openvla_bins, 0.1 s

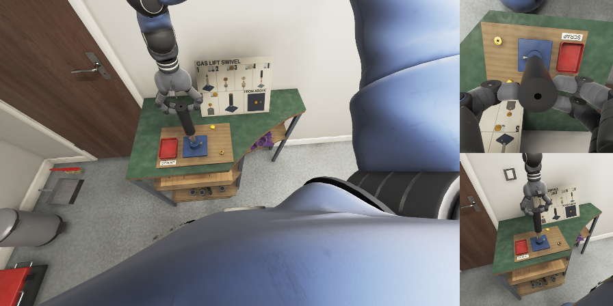R -186 -168 625, -4 47 88, -99 7 -8, 40, tips 0 -32 158, 15 31 160, -15 30 160. Base. Camera 758, 0 -48 -88

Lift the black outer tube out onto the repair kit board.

128 120 114 128 128 128 42 128 128 128 128 128 128 128 128 128 128 128 128
